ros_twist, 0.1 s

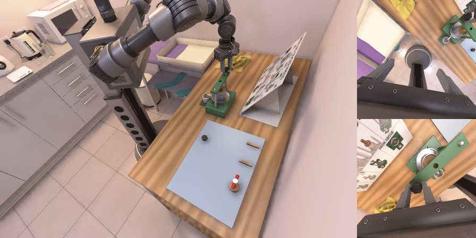R 572 -74 212, 0 -1 -100, -87 -49 1, 29. L 367 122 413, 0 0 -100, 0 -100 0, 110. Camera 484 -844 766, -19 63 -76, 98 7 -19

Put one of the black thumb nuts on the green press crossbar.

right_twist: {linear: {x: 0.004, y: 0.001, z: -0.023}, angular: {x: 0.00, y: 0.00, z: 0.00}}
right_gripper: {position: 0.020}
left_twist: {linear: {x: 0.000, y: 0.000, z: 0.000}, angular: {x: 0.00, y: 0.00, z: 0.00}}
left_gripper: {position: 0.110}
